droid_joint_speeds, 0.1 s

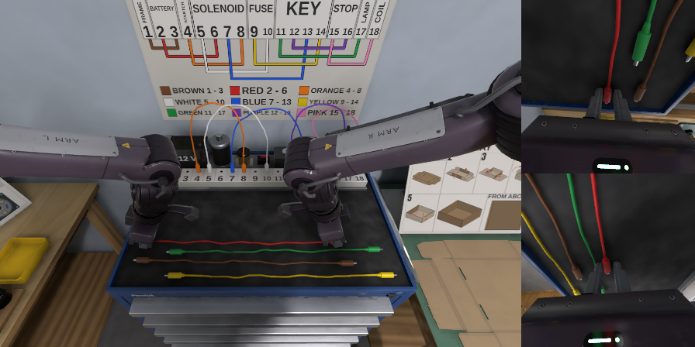R joints 108 15 -131 97 -74 8 -103, 463 -184 21, -1 -38 -92, 100 -1 0, 18. L joints 107 34 -131 102 -76 -2 -116, 462 286 15, 1 37 -93, -100 1 0, 18. Torso joints 832. Base. Head 0 46. Camera 137 1 584, 70 0 -72, 0 -100 0

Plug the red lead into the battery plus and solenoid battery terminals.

[-0.03, 0.00, -0.02, -0.03, 0.03, -0.02, -0.02, 0.84, 0.00, 0.00, 0.00, -0.01, 0.00, 0.00, -0.01, 0.84, 0.000, 0.000, 0.000, 0.00, 0.00, 0.00]
